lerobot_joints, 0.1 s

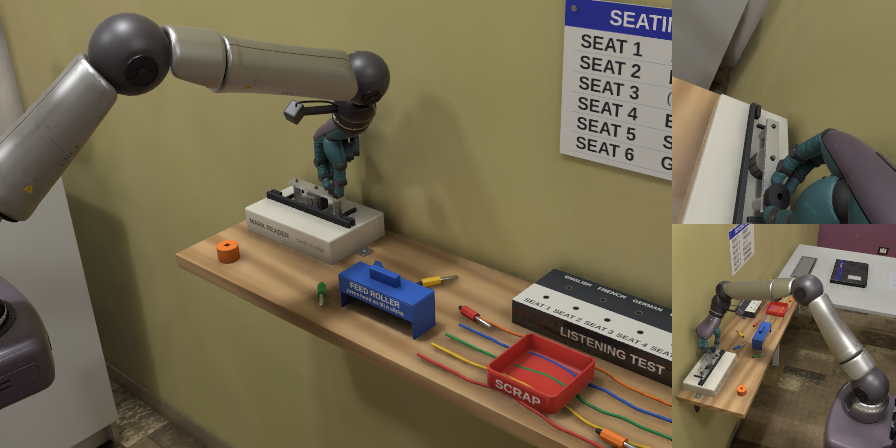R joints 20 52 16 57 25 70 -94, 667 -20 100, 0 -1 -100, 25 97 -1, 19, tips 16 29 125, 23 63 125, 6 62 125, -10 43 56, -22 42 51. Torso joints 645. Base. Camera -115 -1101 701, 52 72 -45, 79 -61 -8
{"j1.pos": 20.3, "j2.pos": 52.1, "j3.pos": 16.1, "j4.pos": 57.2, "j5.pos": 25.1, "j6.pos": 70.4, "j7.pos": -94.2, "grip.pos": 19, "thumb_x.pos": 16.4, "thumb_y.pos": 29.3, "thumb_z.pos": 125.0, "index_x.pos": 23.5, "index_y.pos": 63.3, "index_z.pos": 125.4, "middle_x.pos": 5.5, "middle_y.pos": 62.4, "middle_z.pos": 124.9, "ring_x.pos": -10.2, "ring_y.pos": 43.2, "ring_z.pos": 55.8, "little_x.pos": -21.7, "little_y.pos": 41.6, "little_z.pos": 51.2, "t1.pos": 645.4, "forward.pos": 0.0, "left.pos": 0.0, "turn_left.pos": 0.0}

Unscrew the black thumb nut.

{"j1.pos": 18.5, "j2.pos": 60.6, "j3.pos": 18.6, "j4.pos": 42.0, "j5.pos": 19.9, "j6.pos": 88.0, "j7.pos": -105.5, "grip.pos": 3, "thumb_x.pos": 14.5, "thumb_y.pos": 45.1, "thumb_z.pos": 120.5, "index_x.pos": 22.4, "index_y.pos": 57.2, "index_z.pos": 123.8, "middle_x.pos": 5.6, "middle_y.pos": 57.3, "middle_z.pos": 123.0, "ring_x.pos": -10.3, "ring_y.pos": 43.6, "ring_z.pos": 55.5, "little_x.pos": -21.3, "little_y.pos": 41.5, "little_z.pos": 51.3, "t1.pos": 645.5, "forward.pos": 0.2, "left.pos": 0.1, "turn_left.pos": 0.0}
